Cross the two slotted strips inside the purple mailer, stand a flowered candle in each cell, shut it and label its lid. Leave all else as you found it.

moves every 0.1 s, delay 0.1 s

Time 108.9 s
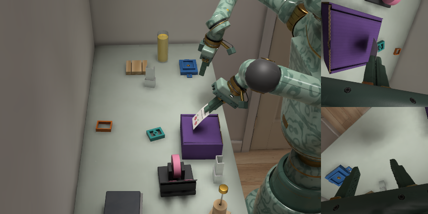C541 R545756602484598506463500407063e587687662 L542753534436576499424436500000e568669475

hold
hold
L500501500
L498504500
L496509500
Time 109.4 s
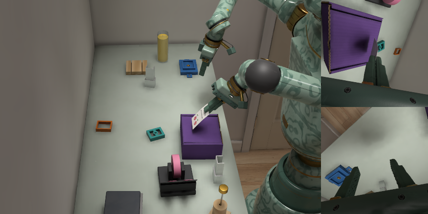C541 R545756602484598506463500407063e587687662 L541753534436577499423436500000e568669475

L496512500
L498513499
L501513500
L504513500
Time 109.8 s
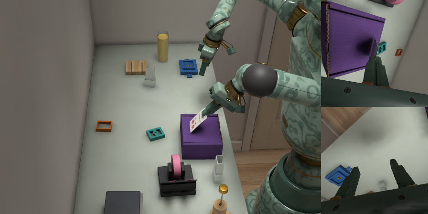C541 R545756602484598506463500407063e587687662 L540759534436577499423436500000e566675476

L507514500
L508514500
L507513500
L507514500
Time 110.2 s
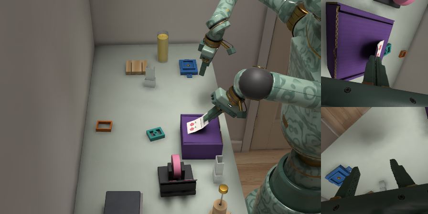C541 R545756602484598506463500407063e587687662 L542764534436577500423436500000e565678478

L506513500
L505510500
L503506499
hold
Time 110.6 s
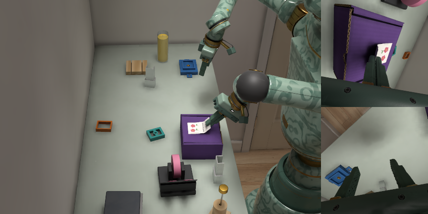C541 R545756602484598506463500407063e587687662 L544770534436576500424436500000e564682480

L502500500
hold
hold
L501499500500500500512
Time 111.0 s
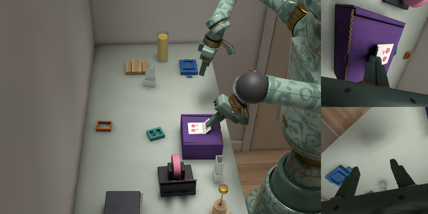C541 R545756602484598506463500407063e587687662 L545771534436576500424436500000e564682480

hold
hold
hold
hold
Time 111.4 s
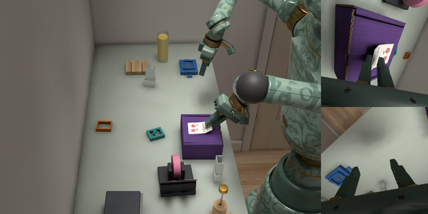C541 R545756602484598506463500407063e587687662 L545770534436576500424436500012e564682480

hold
L501500500
L504499500500500498500
L507498500500500496500
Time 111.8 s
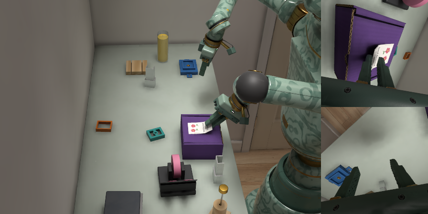C541 R545756602484598506463500407063e587687662 L545771534436577500423436500012e564682480

L512496500500500494500
L515494500500500491496
L512490500500500488500
L508488499500500486500
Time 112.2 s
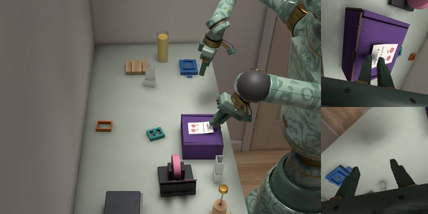C541 R545756602484598506463499407063e587687662 L550768534445583499417445500006e565679477

L502490500501500484500
L496494500501500482500
L493498500500500481500
L492499500500500481500
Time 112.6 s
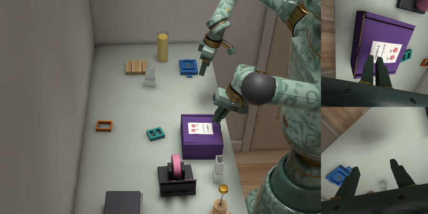C541 R545756602484598506463499407063e587687662 L550765534464593500407464499006e565677471

L492499500500500481500
L493499500500500482500
L495499500500500487500
L497499500501500492500
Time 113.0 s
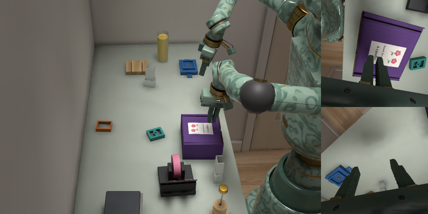C541 R545756602484598506463500407063e587687662 L546765534494600500400494499006e564682469

L499499500501500496500
hold
hold
L500508500
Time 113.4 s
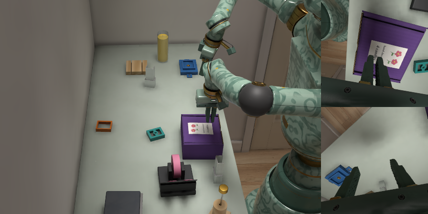C541 R545756602484598506463500407063e587687662 L546765534500600500400500499006e564684469

L500515500499501500500
L499519500
L499519500
L500515500
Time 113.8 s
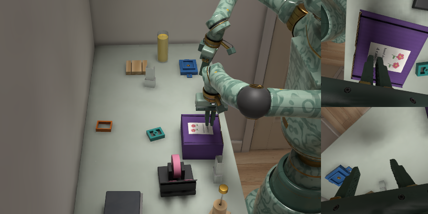C541 R545756602484598506463500407063e587687662 L545771534500600499400500500006e563689470

L500509500
hold
hold
hold
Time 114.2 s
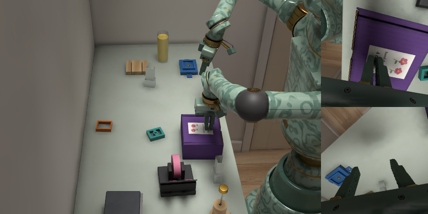C541 R545756602484598506463499407063e587687662 L545775534500600499400500500006e563690470

L500501500
hold
L500502500
L500503500
L500500500
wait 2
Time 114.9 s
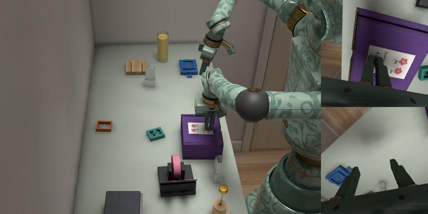C541 R545756602484598506463500407063e587687662 L545775534500600499400500500006e563690470

hold
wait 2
L499497500501500500500
L496494500
L488494499
